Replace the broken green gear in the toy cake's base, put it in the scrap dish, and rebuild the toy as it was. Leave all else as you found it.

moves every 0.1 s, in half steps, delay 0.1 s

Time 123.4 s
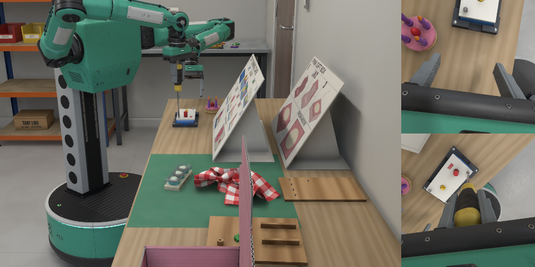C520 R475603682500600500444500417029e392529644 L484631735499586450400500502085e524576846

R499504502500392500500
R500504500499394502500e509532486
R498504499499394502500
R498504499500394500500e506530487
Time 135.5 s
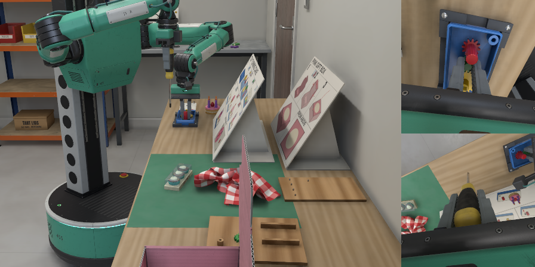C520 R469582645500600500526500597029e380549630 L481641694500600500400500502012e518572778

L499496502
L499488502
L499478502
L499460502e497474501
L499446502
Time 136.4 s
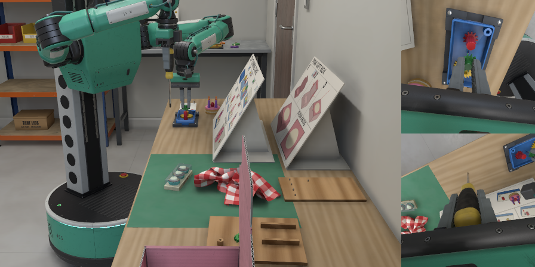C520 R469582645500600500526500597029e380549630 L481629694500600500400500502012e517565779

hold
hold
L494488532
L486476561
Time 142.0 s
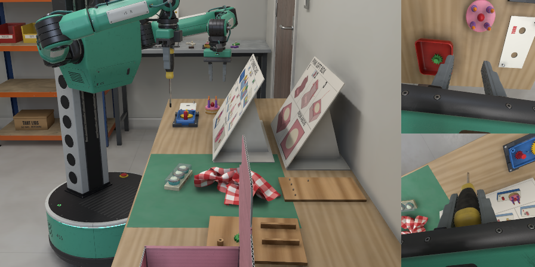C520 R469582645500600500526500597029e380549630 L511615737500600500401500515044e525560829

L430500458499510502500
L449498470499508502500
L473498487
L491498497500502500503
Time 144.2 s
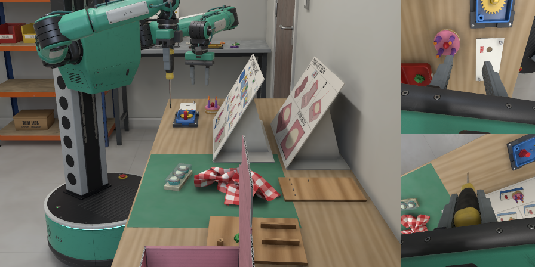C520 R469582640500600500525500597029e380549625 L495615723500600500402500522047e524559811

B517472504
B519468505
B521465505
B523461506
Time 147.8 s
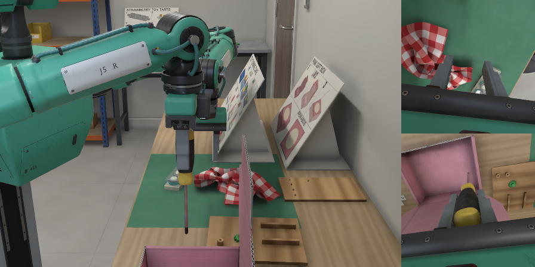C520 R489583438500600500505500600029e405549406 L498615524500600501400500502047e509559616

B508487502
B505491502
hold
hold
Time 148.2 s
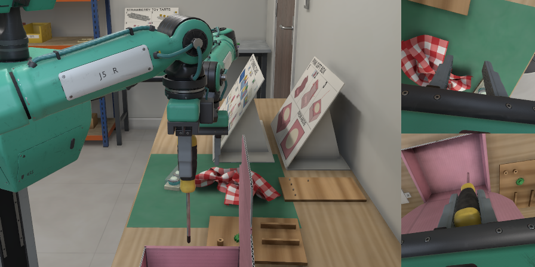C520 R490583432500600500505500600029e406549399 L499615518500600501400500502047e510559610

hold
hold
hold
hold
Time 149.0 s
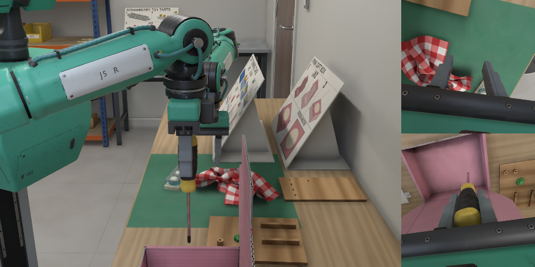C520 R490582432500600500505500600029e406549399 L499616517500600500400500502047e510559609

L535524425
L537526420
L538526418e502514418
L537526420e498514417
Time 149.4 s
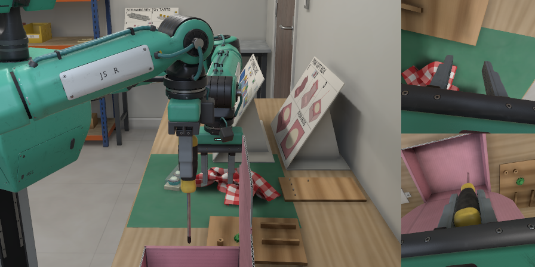C520 R490583432500600500505500600029e406549399 L507621502500600501400500502047e511562594

L538526422e495520420
L538530424e492528422
L533534431e490528429
L521538454e492524449
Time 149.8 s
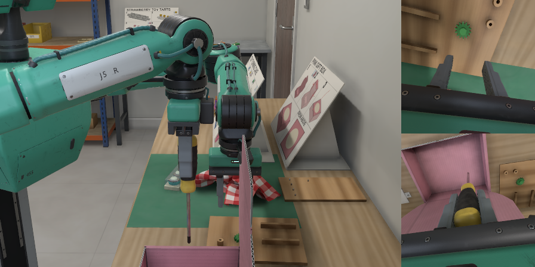C520 R490583432500600500505500600029e406549399 L515627484499600501400499502047e510566577

L509536480
L501520496
L499506502498502499500
L499500504
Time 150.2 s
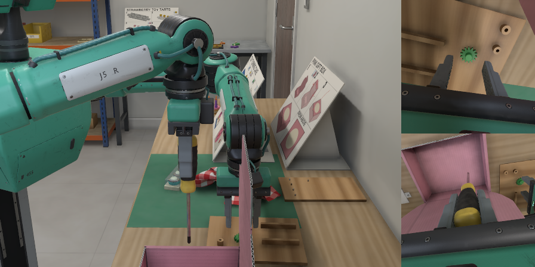C520 R490582432500600500505500600029e406549399 L519634478500600501400500502047e509570570

hold
L497502501498500499477
L497516501498506499500
L497530501500510500500
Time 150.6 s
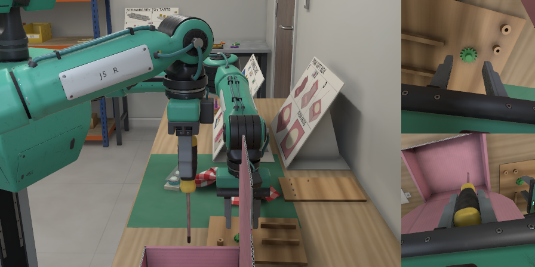C520 R490582432500600500505500600029e406549399 L518635478500600500400500503037e510571570

L497530501500508500500
L497522501
hold
hold
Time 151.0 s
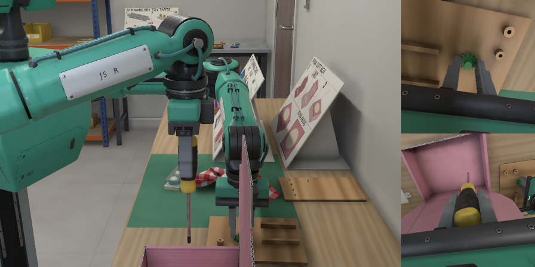C520 R490583432500600500505500600029e406549399 L518641478500600500400500508024e510574570

L499498502500500500476
hold
hold
hold
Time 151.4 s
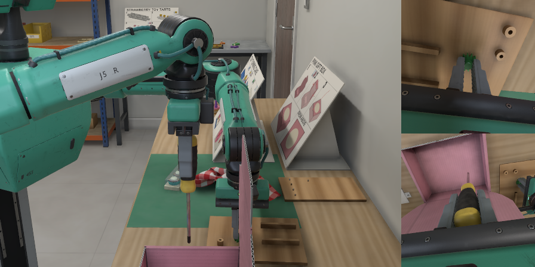C520 R490582432500600500505500600029e406549399 L518641478500600500400500508012e510574570

hold
L497490501
L497480501
L499464502
L499454504
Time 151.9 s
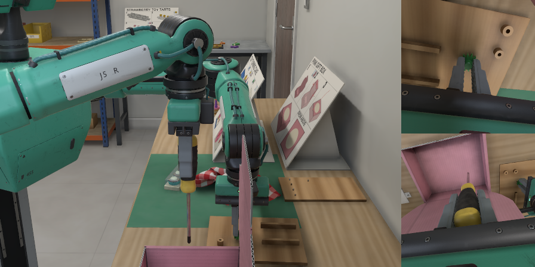C520 R490582432500600500505500600029e406549399 L518639478500600500400500508012e510573570

L499454504
L499464502e497480495
L500480500
hold
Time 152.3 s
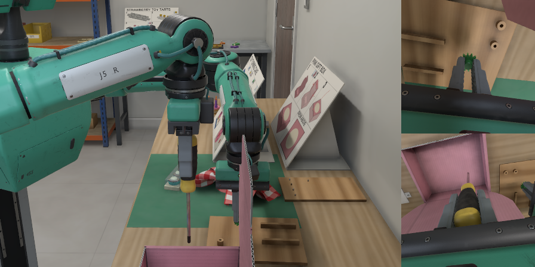C520 R490582432500600500505500600029e406549399 L518630478500600500400500508012e509569571

hold
hold
L495466503500498500500
L489436503500496500500
L463426503501490498500
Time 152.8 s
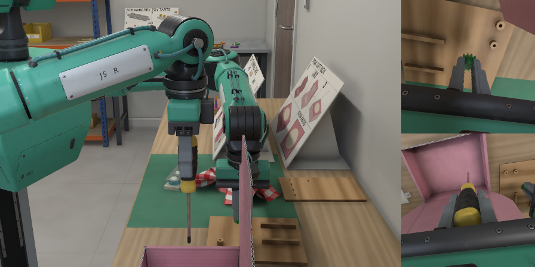C520 R490583432500600500505500600029e406549399 L518626478500600500400500507012e509565571

L436438504501482498500e494464500
L415460503500476500500e494468500
L408484505499474502500e495480496
L418496505499478502500
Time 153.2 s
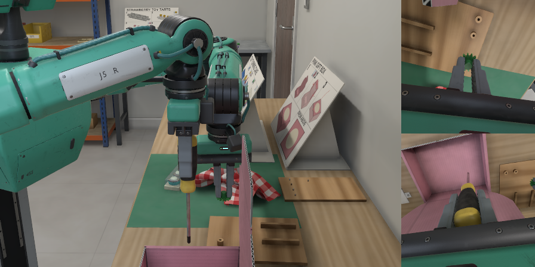C520 R490582432500600500505500600029e406549399 L503615478501600500400501493012e508558571

L440498503500484500500
L468498502
L489500503
hold
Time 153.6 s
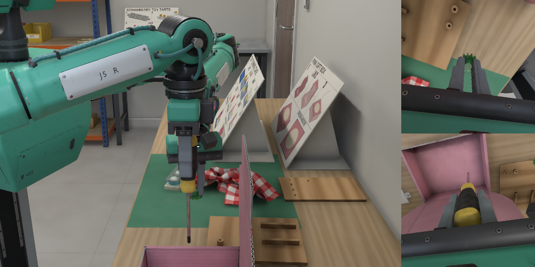C520 R490582432500600500505500600029e406549399 L493615478501600500401501483012e507557570

L499498504500498500500
L499498502
L499498502
hold
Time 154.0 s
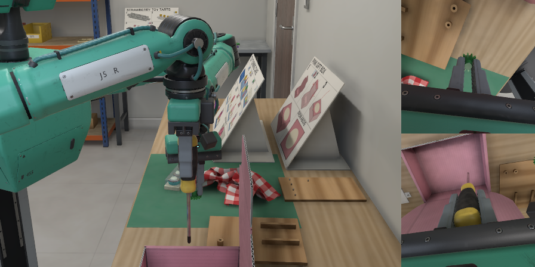C520 R490582432500600500505500600029e406549399 L493615478500600500402500482012e507557570

B499502500
B496506499
B494511498
B491515498
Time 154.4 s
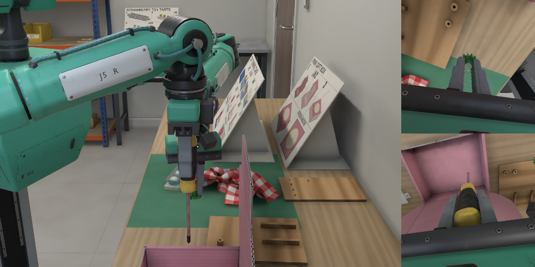C520 R490583433500600500505500600029e406549400 L492615480500600500402500482012e507557571

B489519498
B486523497
B484528496
B482532496
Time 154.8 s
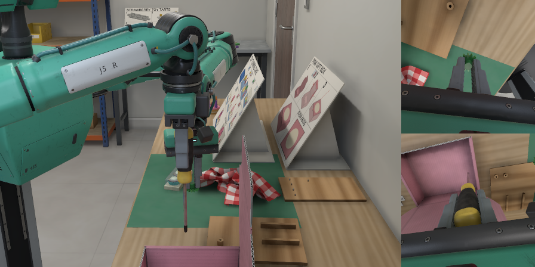C520 R488583443500600500506500600029e404549409 L491615489500600500401500483012e507557579

B480536495
B477539495
B475542494
B473545494
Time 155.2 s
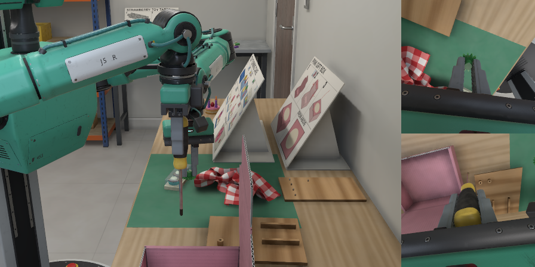C520 R485583459500600500507500600029e401549426 L489615506500600500401500485012e506557595

B472549494
B470552493
B469554493
B467557493
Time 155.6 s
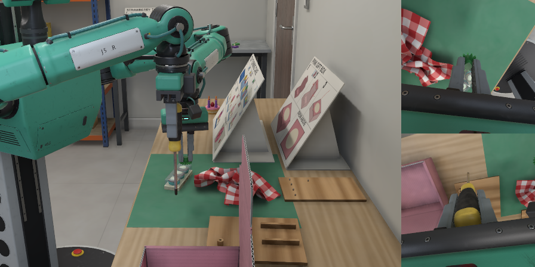C520 R482582482500600500509500600029e397549449 L486615528500600500401500487012e505557616

B466558492
B465561492
B464562492
B464563492
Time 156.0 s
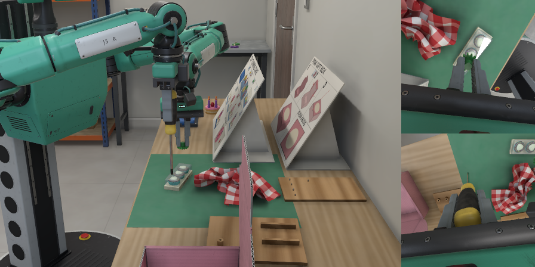C520 R478582509500600500512500599029e393549478 L484615555501600500401501489012e504557642

B463564491
B463566491
B462566491
B462565492
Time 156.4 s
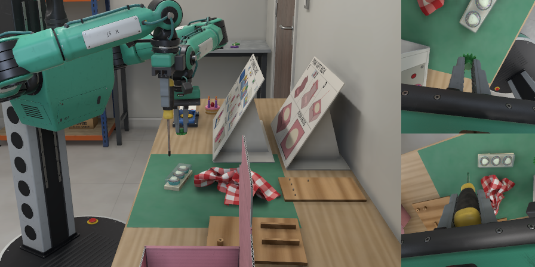C520 R475583538500600500514500599029e389549509 L482615584501600500400501492012e505557670

B462565492
B463565491
B464564491
B464562492
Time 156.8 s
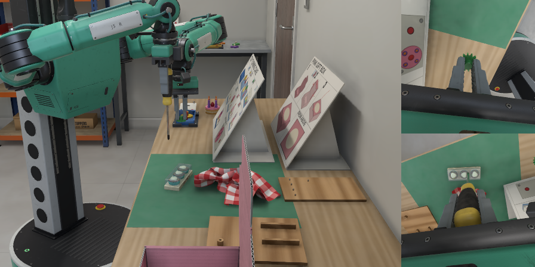C520 R472582568500600500517500599029e385549541 L480615614501600500400501494012e506557699

B464561492
B465559492
B467557493
B468555493
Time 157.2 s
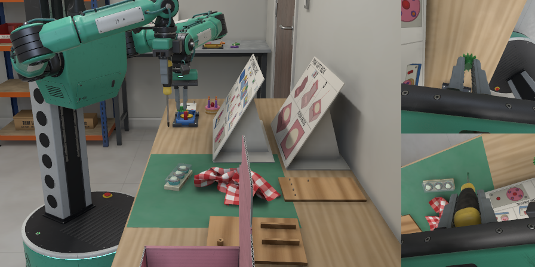C520 R470582596500600500519500598029e383549571 L480615641501600500400501497012e507557726

B470553493
B472550493
B473548494
B474544494
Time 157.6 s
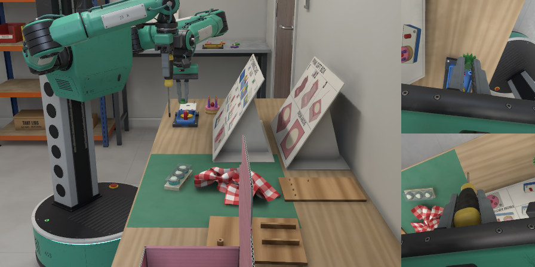C520 R470582619500600500521500598029e382549598 L480615665500600500400500499012e509557750

B476540495
B479536495
B481533496
B483529496
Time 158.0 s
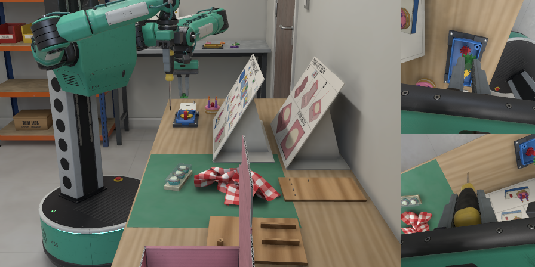C520 R469582637500600500523500597029e381549618 L480615683501600500400501500012e511557768

B485526497
B488521497
B490517497
B493512498
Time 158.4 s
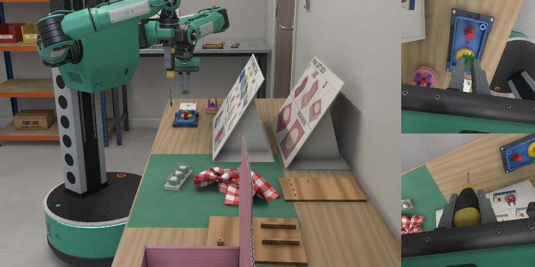C520 R470582649500600500524500597029e381549631 L481615694500600500400500501012e512557780

B495508499
hold
hold
hold
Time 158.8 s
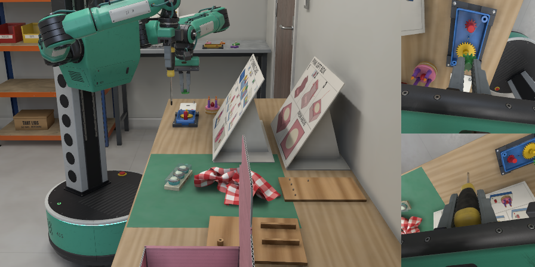C520 R469582652500600500524500597029e381549635 L481615697500600500400500501012e513557784

hold
hold
L500514500
L501532496
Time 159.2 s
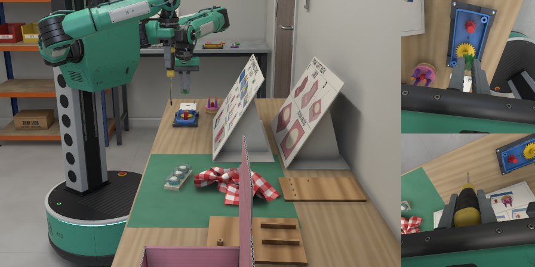C520 R469582651500600500524500597029e381549635 L481616696501600500400501501012e513558783

L501548492
L501552492
L500544494499502502500
L501530496
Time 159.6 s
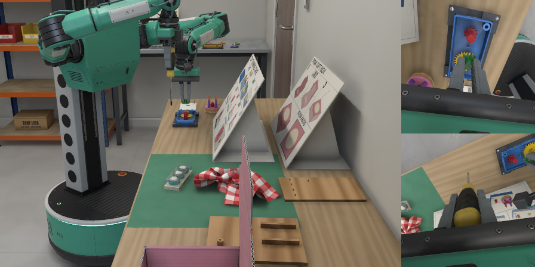C520 R469583651500600500524500597029e381549635 L481626694500600500400500502012e513563781

L500514500
L499502502498500499500
hold
L499498502
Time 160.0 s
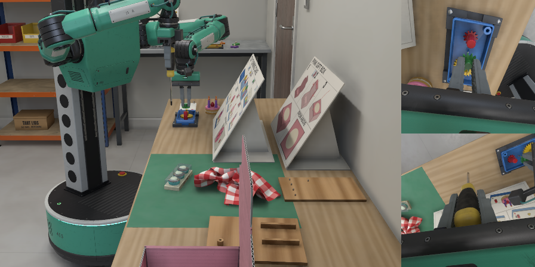C520 R469582651500600500524500597029e381549635 L481629694500600500400500502012e513565781

L499502502
L499520502500498500500e498508493
L499536504e498512493
L497540503500498500500e500524494
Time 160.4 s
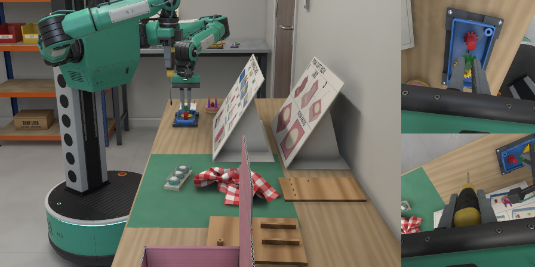C520 R469582651500600500524500597029e381549635 L481632694500600500400500501012e513566781

L497534501e500524494
L499526502
L499518502
L499516502
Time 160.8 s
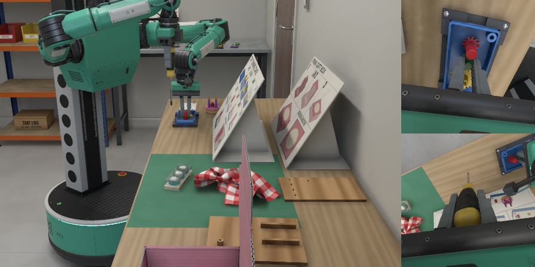C520 R469582651500600500524500597029e381549635 L481639694500600500400500501012e513569780

L499516502
hold
hold
L499500502500500500512
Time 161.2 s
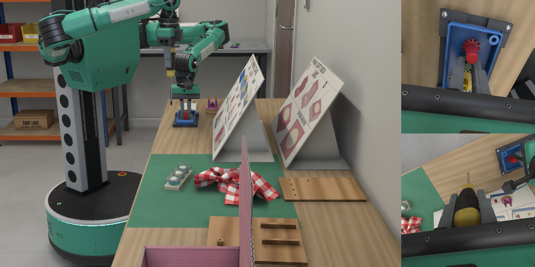C520 R469582651500600500524500597029e381549635 L481641694500600500400500501012e513571780

hold
hold
hold
L501496503
L501472503
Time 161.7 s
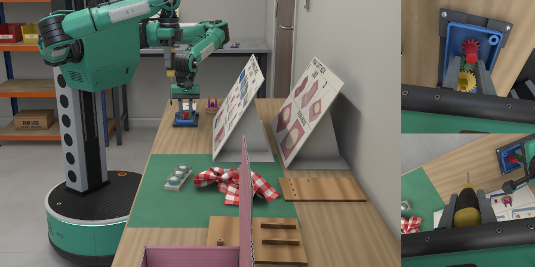C520 R469582651500600500524500597029e381549635 L481641694500600500400500501024e513571780

L500446506500500500510
L499438529
L498448556500500500516e517468545
L500468582e524474567
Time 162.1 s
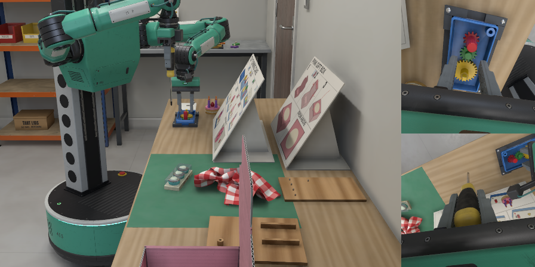C520 R469583651500600500524500597029e381549635 L481632698500600500400500501044e515565786

L501486599500500500514
L501498606
L501500606500500500513
L501498606
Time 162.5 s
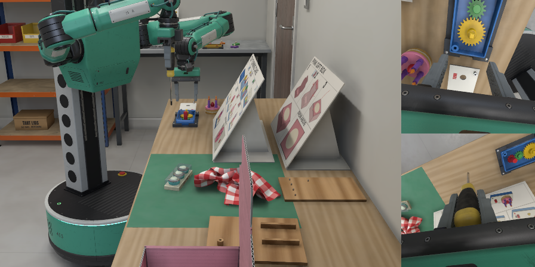C520 R469582651500600500524500597029e381549635 L481629715500600499400500501062e520563799

L501500606502502501513e514500591
L500510603e510504590
L499524592502500501504e507510582
L498538556e504520546
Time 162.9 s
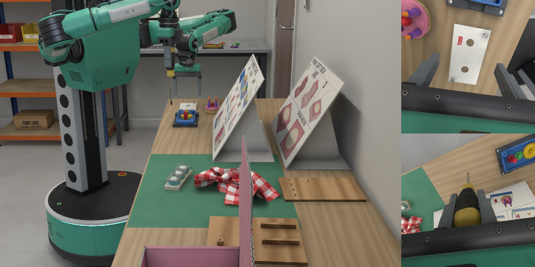C520 R469582651500600500524500597029e381549635 L482630737500600500400500502088e523563820

L499544523
L497528503
hold
hold
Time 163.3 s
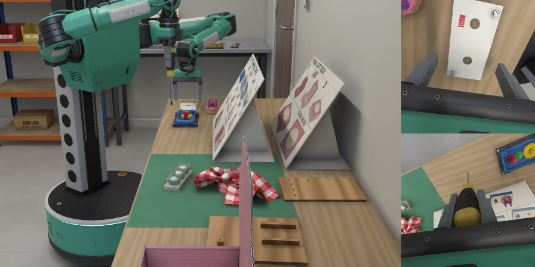C520 R469582651500600500524500597029e381549635 L482638745500600500400500501092e524567826

L499498502
L499502502500500500492
L500520500
L499536497498500499500
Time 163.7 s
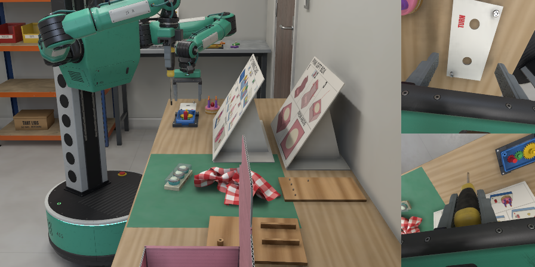C520 R469582651500600500524500597029e381549635 L482638745500600500400500501084e524567826

L499534497
L498522499
L499510502
hold
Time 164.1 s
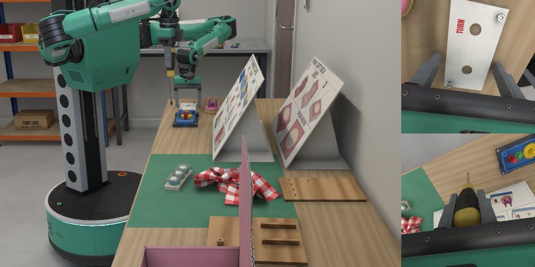C520 R469582651500600500524500597029e381549635 L482645744500600500400500501084e524571825

hold
L497500501500500500460
L497500501500500500460
L497500501500500500460
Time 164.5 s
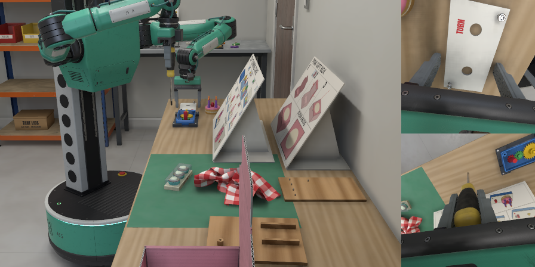C520 R469582651500600500524500597029e381549635 L482645744500600500400500501081e524572825

L499500502500500500490
L499498502500500500490
L499494502500500500490
L500484500
L498468499
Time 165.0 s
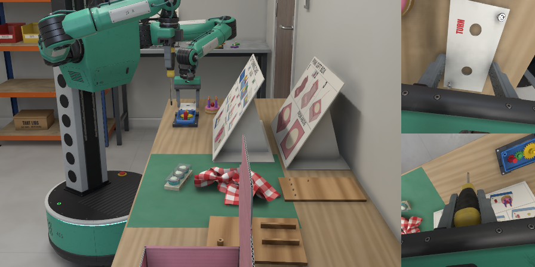C520 R469582651500600500524500597029e381549635 L482645744500600500400500501069e524572825

L497452501
L499440502
L499438502e495466503
L498446499
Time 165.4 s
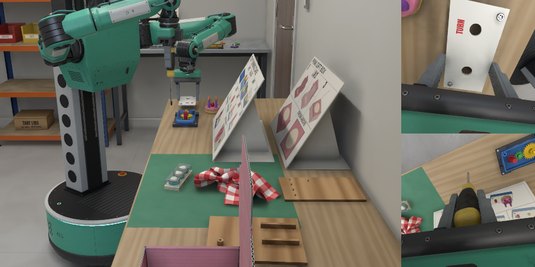C520 R469582651500600500524500597029e381549635 L482636744500600500400500501069e524567826

L498460499
L499478502
hold
hold
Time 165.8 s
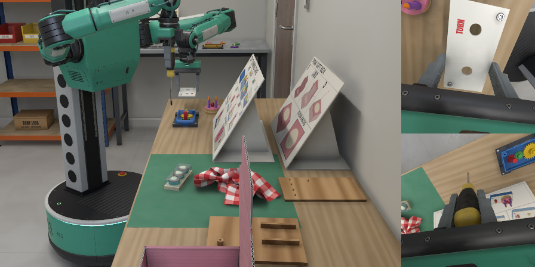C520 R469582651500600500524500597029e381549635 L482627744500600500400500501069e523562827

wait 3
L498500499
hold
hold
L497498501
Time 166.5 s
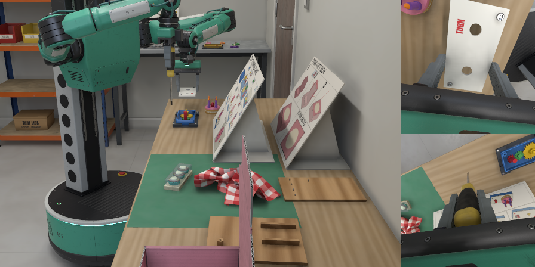C520 R469582651500600500524500597029e381549635 L482627744500600500400500501069e523563827

hold
L497498497
L498498474
L498498449
L499498422
L497498406e490494410
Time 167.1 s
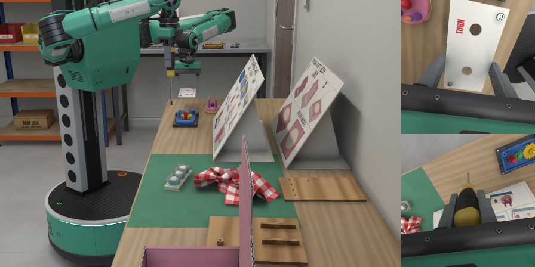C520 R469582651500600500524500597029e381549635 L482627739500600500400500501069e523563821

L497498400
L497498400
L498498403
L498498409
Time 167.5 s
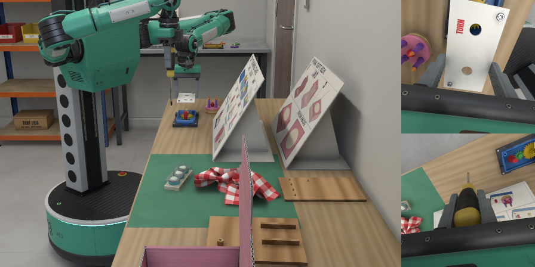C520 R469582651500600500524500597029e381549635 L481627717500600500400500501069e520562801

L499496426
L499496447499502497500
L498498474
hold
